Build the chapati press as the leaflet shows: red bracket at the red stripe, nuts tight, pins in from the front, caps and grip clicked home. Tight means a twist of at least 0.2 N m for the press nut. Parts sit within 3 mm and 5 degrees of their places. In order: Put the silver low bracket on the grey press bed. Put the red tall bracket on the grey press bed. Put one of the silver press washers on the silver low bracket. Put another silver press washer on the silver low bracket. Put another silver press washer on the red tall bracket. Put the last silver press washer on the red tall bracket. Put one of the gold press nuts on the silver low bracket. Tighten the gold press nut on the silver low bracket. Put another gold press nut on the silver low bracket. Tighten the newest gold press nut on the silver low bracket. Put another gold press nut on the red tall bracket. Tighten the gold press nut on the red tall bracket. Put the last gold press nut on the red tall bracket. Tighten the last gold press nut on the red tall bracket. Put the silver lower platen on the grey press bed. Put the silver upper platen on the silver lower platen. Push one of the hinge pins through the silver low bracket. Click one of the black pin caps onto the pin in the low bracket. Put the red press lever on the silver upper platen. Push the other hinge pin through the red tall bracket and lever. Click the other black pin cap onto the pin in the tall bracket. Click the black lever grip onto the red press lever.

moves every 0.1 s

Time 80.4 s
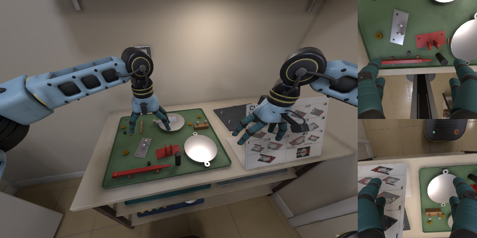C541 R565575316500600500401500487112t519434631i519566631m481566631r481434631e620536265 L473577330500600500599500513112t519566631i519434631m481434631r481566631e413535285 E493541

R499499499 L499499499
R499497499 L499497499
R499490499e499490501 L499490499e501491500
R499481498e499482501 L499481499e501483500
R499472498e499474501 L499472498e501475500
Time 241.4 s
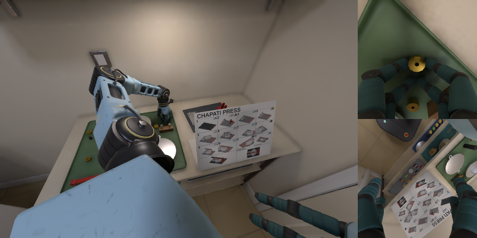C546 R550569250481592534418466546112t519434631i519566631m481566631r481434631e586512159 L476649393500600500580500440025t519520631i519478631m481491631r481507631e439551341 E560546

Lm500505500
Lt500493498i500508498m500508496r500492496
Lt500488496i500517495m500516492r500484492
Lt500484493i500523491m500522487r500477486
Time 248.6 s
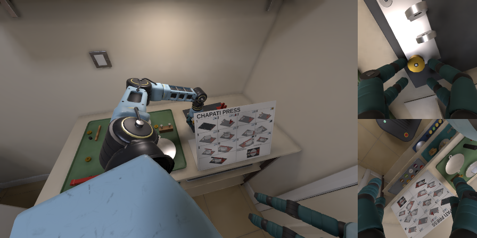C546 R549569250481592534418466546112t519434631i519566631m481566631r481434631e586512159 L526645380500600500599500487033t519524631i519475631m481476631r481524631e461564348 E560546

L508499485499500500500
L515499476499501500500
L512499487
L504499508i500502499
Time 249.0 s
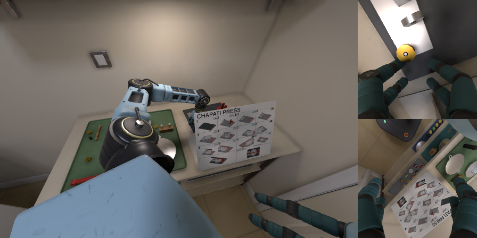C546 R549569250481592534418466546112t519434631i519566631m481566631r481434631e586512160 L529645376500600499599500487035t519524631i519473632m481476631r481524631e462565349 E560546

L505499527i500503499
L508499534i500505499
L491499529i500509498
L468499516i500512498
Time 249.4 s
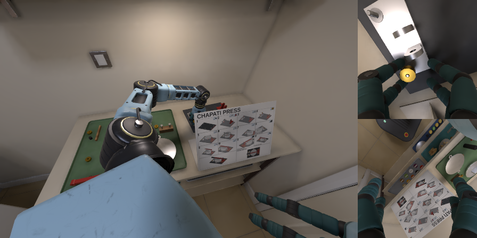C546 R550570250481592534418466546112t519434631i519566631m481566631r481434631e585512159 L529645385500600498599500487033t519524631i519474631m481476631r481524631e467567349 E560546

L465499495i500505499
L478498478i500501500
L487498466i500498501
L490500463t499498499
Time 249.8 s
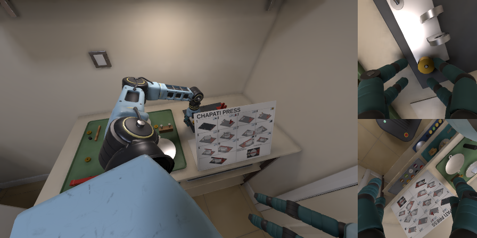C546 R549570250481592534418466546112t519434631i519566631m481566631r481434631e585512159 L521645379501600500599499486039t520532633i519477631m481476631r481524631e457563347 E560546

L508500469t498492498
L531499482t499491498i500499500
L534499503t500497499
L521500521
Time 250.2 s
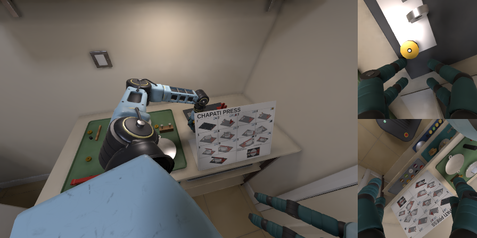C546 R550569250481592534418466546112t519434631i519566631m481566631r481434631e586512160 L529645376500600499599500486031t518523631i519476631m481476631r481524631e461565349 E560546

L512500531t500501501
L509498533501500499500
L490499527i500509499
L467499515i500511498
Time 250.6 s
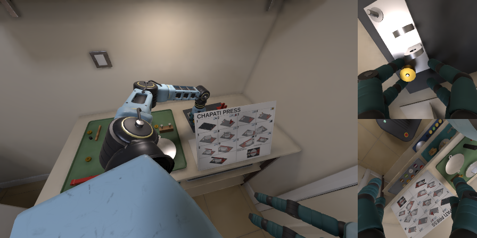C546 R550570250481592534418466546112t519434631i519566631m481566631r481434631e586512159 L529645385500600499599500487035t518524632i519474631m481476631r481524631e466567349 E560546

L465499496i500506499
L479498478i500501500
L488499466
L490500463
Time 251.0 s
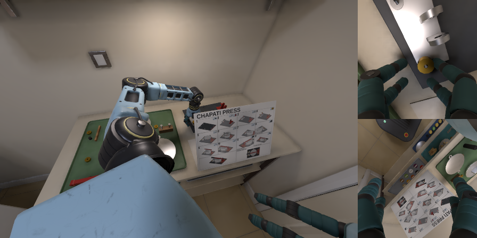C546 R549570250481592534418466546112t519434631i519566631m481566631r481434631e585512159 L521645379501600500599499486039t519531633i519476631m481476631r481524631e457563347 E560546

L508499469t499492498
L531499482t500491498
L534499503t500497499
L520500520t500501500
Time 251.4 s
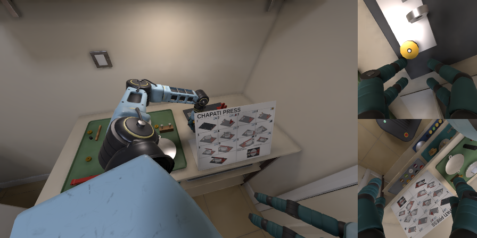C546 R550569250481592534418466546112t519434631i519566631m481566631r481434631e586512160 L529645376500600499599500486031t519523631i519476631m481476631r481524631e461565348 E560546

L511500531t500501500
L509498534
L490499528i500508499
L468500516i500511498
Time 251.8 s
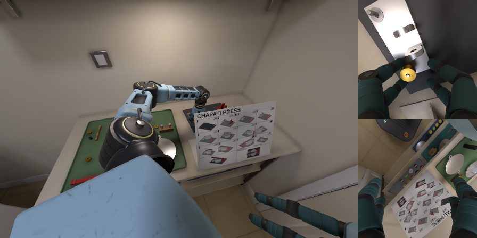C546 R550570250481592534418466546112t519434631i519566631m481566631r481434631e586512159 L529645385500600498599500487034t518524631i519474632m481476631r481524631e466568349 E560546

L465499496i500505499
L479498477i500501500
L488498466i500499500
L490500462
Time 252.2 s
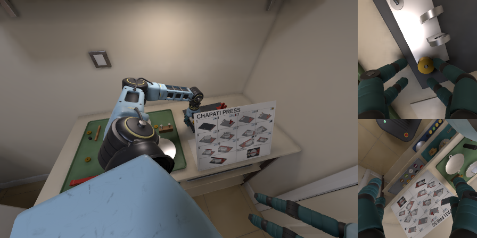C546 R549570250481592534418466546112t519434631i519566631m481566631r481434631e585512159 L521645379501600500599499486039t519531632i519476631m481476631r481524631e457564347 E560546

L508499469t499492499
L530499482t499491499e523510504
L534499503t500497500
L521500520t500500501
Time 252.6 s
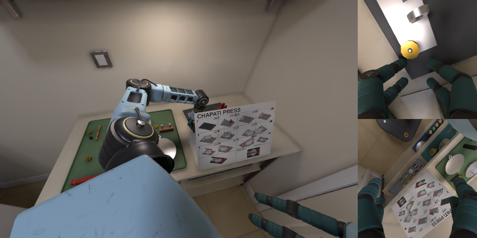C546 R550570250481592534418466546112t519434631i519566631m481566631r481434631e586512160 L529645376500600499599500486031t518523631i519476631m481476631r481524631e461565349 E560546

L512500531t500501500
L509499534t500501500
L490499528i500508499
L467499515i500511499
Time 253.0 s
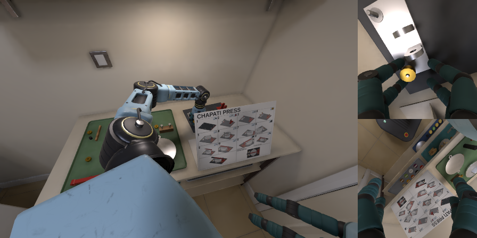C546 R550570250481592534418466546112t519434631i519566631m481566631r481434631e586512159 L529645385500600498599500487035t518524631i519473631m481476631r481524631e467567349 E560546

L465499495i500505499
L479498478i500501500
L488498466
L490499463
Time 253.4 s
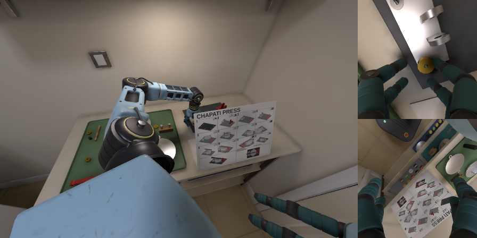C546 R549570250481592534418466546112t519434631i519566631m481566631r481434631e585512159 L521645379501600500599499486039t519531632i519476631m481476631r481524631e457563347 E560546

L508500469t499492499
L531499482t499491498
L534500503t500497499
L520500520
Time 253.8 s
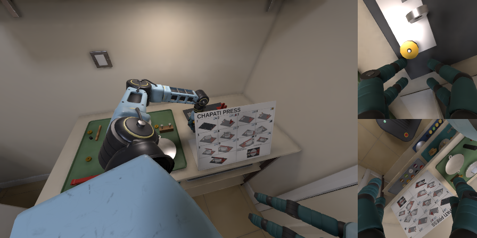C546 R550570250481592534418466546112t519434631i519566631m481566631r481434631e586512160 L529645376500600499599500486031t518523631i519476631m481476631r481524631e461565349 E560546

L511500531t500501500
L509498534
L490499528i500508499
L467500515i500511498
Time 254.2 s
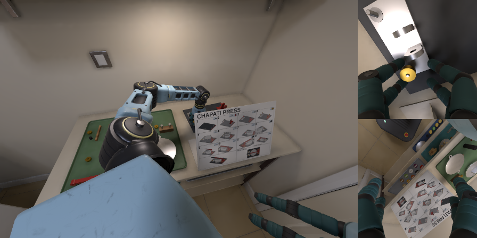C546 R550570250481592534418466546112t519434631i519566631m481566631r481434631e586512159 L529645385500600498599500487034t518524631i519474632m481476631r481524631e466568349 E560546

L465499496i500505499
L479498477i500501500
L488498466
L490499462
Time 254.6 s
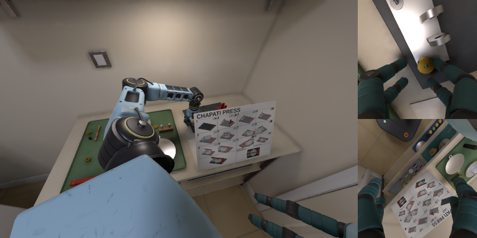C546 R549570250481592534418466546112t519434631i519566631m481566631r481434631e585512159 L521645379501600500599499486039t519531632i519476631m481476631r481524631e457564347 E560546

L508499469
L530499482t500491499
L534500503t500497500
L520501520t500500501
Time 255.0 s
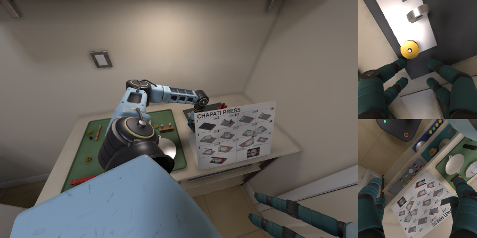C546 R550570250481592534418466546112t519434631i519566631m481566631r481434631e586512160 L529645376500600499599500486031t519523631i519476631m481476631r481524631e461566348 E560546

L512500531t500501500
L509498534t500501500
L490499527i500508499
L468499515i500511498
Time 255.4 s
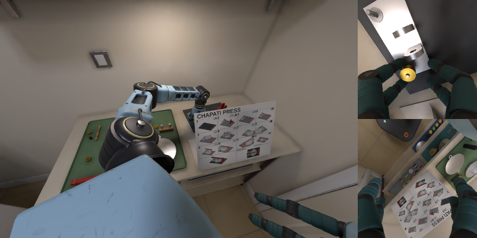C546 R550570250481592534418466546112t519434631i519566631m481566631r481434631e586512159 L529645385500600498599500487035t518524631i519474632m481476631r481524631e466568348 E560546

L465499496i500505499
L478498478i500501500
L488498466
L486500462i500499500
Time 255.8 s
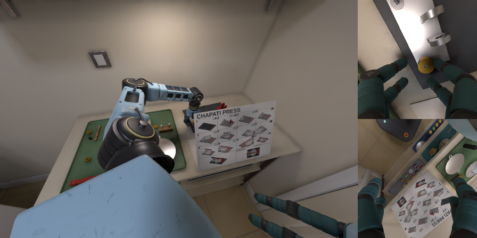C546 R549570250481592534418466546112t519434631i519566631m481566631r481434631e585512159 L521645379501600500599499486040t519532632i519476631m481476631r481524631e457564347 E560546

L485499471t499492499
L488499484t499490499
Lt500496499
Lt500499500
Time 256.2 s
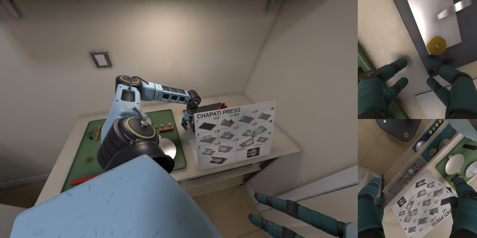C546 R550569250481592534418466546112t519434631i519566631m481566631r481434631e586512160 L518645375500600500599500486031t518523631i519476631m481476631r481524631e453561347 E560546

Lt500502500
hold
Lt500501500
L503498498
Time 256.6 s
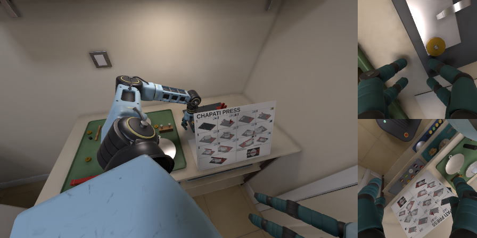C546 R549570250481592534418466546112t519434631i519566631m481566631r481434631e586512160 L518645374500600499599500486033t518524631i519476631m481476631r481524631e452561347 E560546

L523499497
L542499497501500500500e532516506
L538499507
L520498520
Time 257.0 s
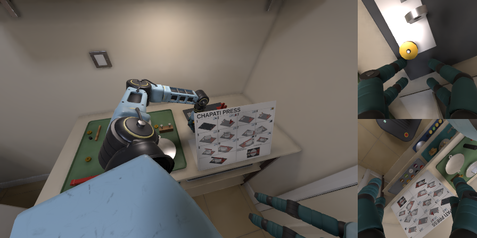C546 R550570250481592534418466546112t519434631i519566631m481566631r481434631e585512159 L529645375500600499599500486033t518524631i519476631m481476631r481524631e460565348 E560546

L510498530
L508498535
L491499529i500508499
L469500516i500511498
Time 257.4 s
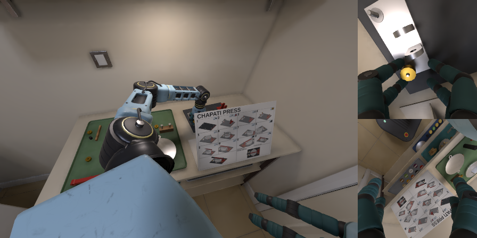C546 R550570250481592534418466546112t519434631i519566631m481566631r481434631e586512159 L529645385500600499599500487035t518524631i519473631m481476631r481524631e467567349 E560546

L467499495i500506499
L479498477i500501500
L488498466
L490500463
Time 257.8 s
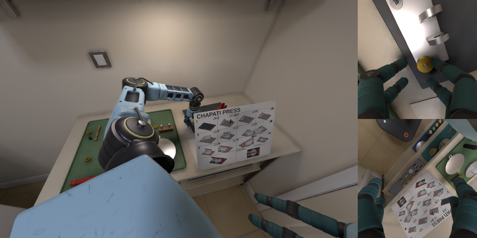C546 R549569250481592534418466546112t519434631i519566631m481566631r481434631e585512159 L522645379501600501599499486038t519531632i519476631m481476631r481524631e457563347 E560546

L508500470t499493499
L529499483t500492499
L532499503t500497500
L519500520t501500500
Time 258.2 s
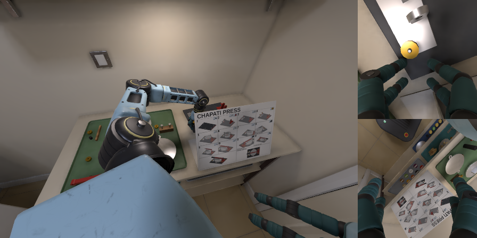C546 R550569250481592534418466546112t519434631i519566631m481566631r481434631e586512160 L529645376500600500599500486031t519523631i519476631m481476631r481524631e460565348 E560546

L511500531t500501500
L509498534
L491499527i500508499
L469500515i500510498
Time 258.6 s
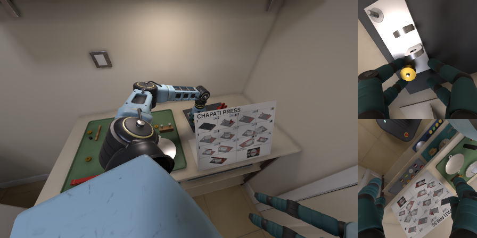C546 R550570250481592534418466546112t519434631i519566631m481566631r481434631e586512159 L529645385500600499599500487034t519524631i519474631m481476631r481524631e466568348 E560546

L466499495i500505499
L479498478i500501500
L488498466
L491500463
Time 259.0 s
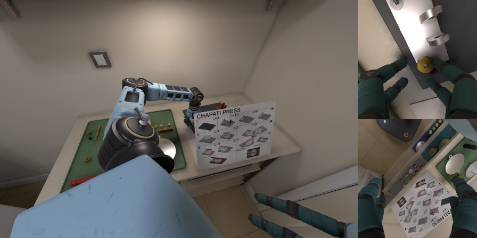C546 R549570250481592534418466546112t519434631i519566631m481566631r481434631e585512159 L522645379501600501599499486039t519531632i519476631m481476631r481524631e457564347 E560546

L508500469t499493499
L529499482t499491499
L532499503t500497499
L519500520t500500499
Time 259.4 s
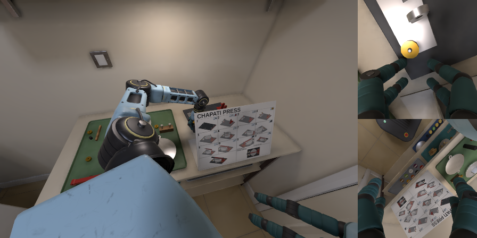C546 R550569250481592534418466546112t519434631i519566631m481566631r481434631e586512160 L529645376500600500599500486031t518523631i519476631m481476631r481524631e460566348 E560546

L511500531t500501500
L509498534
L491499528t500501501i500508499
L469500515i500510498
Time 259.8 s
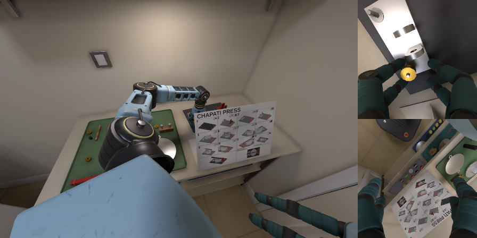C546 R550570250481592534418466546112t519434631i519566631m481566631r481434631e585512159 L529645385500600499599500487034t518524631i519474632m481476631r481524631e466568348 E560546

L467499495i500505499
L480498477i500501500
L488498466i500499500
L491499463
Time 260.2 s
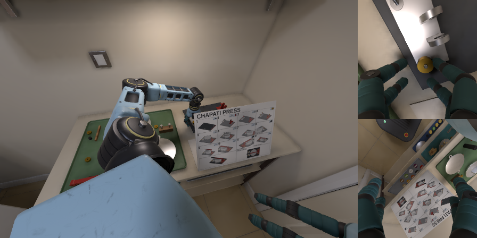C546 R549570250481592534418466546112t519434631i519566631m481566631r481434631e585512159 L522645379501600501599499487039t519532632i519476631m481476631r481525631e457564347 E560546

L508500469t499492498
L529499482t499491498
L532499503t500497499e530514505
L519500520t500500501
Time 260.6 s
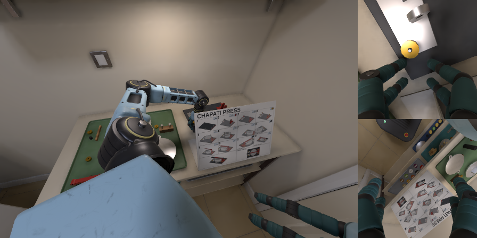C546 R550569250481592534418466546112t519434631i519566631m481566631r481434631e586512160 L529645376500600500599500486031t519523631i519476631m481476631r481525631e460566348 E560546

L511499531
L509498534t500501500
L491498528i500508499
L469499515i500511499
